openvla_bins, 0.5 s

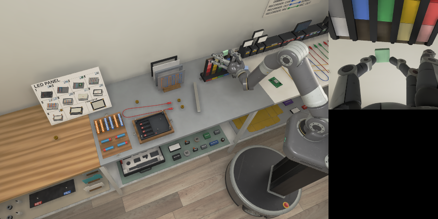R 433 -387 1551, -37 -80 47, -93 32 -18, 36, tips 0 -32 176, 30 111 168, 0 27 178, -30 109 169. Base. Camera 1334, 0 -54 -84

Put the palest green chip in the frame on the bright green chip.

126 126 131 129 127 131 34 128 128 128 128 128 128 128 128 128 128 128 128 128 128 128
